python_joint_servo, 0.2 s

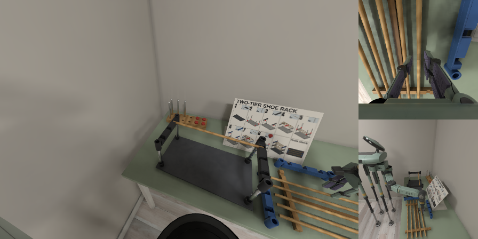R joints 78 92 -93 54 -86 89 -114, 650 -524 63, 0 0 -100, 100 0 0, 27. Torso joints 604. Base. Camera 236 29 624, 72 26 -64, 34 -94 0
arm.servo_j([1.356, 1.610, -1.626, 0.935, -1.508, 1.554, -1.996])
arm.gripper.move(0.027)
torso.move(0.604)
base.move(0.000, 0.000, 0.000)

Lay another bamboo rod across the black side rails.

arm.servo_j([1.357, 1.575, -1.644, 0.938, -1.526, 1.515, -1.993])
